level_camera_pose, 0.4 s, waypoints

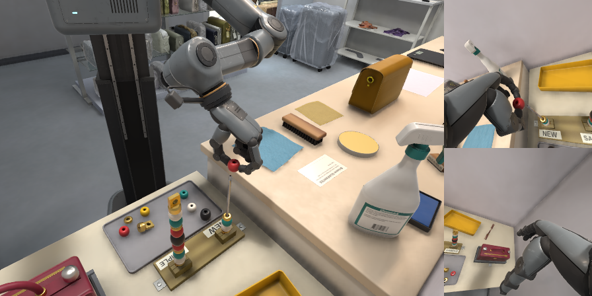R -323 55 360, 0 100 0, 24 0 -97, 96, tips 17 -13 122, 29 106 123, 6 107 125, -18 107 121. L 44 378 426, -3 100 -8, -93 0 38, 10, tips 16 -28 108, 25 -62 109, 6 -45 63, -14 -42 56. Base. Camera 606, 3 61 79, 100 -4 0
R419514340500600500524500403096t500500500i500500500m500500500r500500500 L511594357497600492407500538010t500500500i500500500m500500500r500500500 B500500500

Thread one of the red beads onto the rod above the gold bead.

L510595355497600492407500538000t501494498i499506498r500501500 B501500500
